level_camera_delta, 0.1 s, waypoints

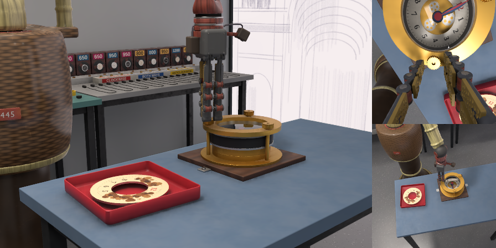R 48 212 1023, 0 100 0, 31 0 -95, 34. Camera 334, 0 23 97, 100 1 0

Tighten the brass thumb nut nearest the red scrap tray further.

R493470498499500500500
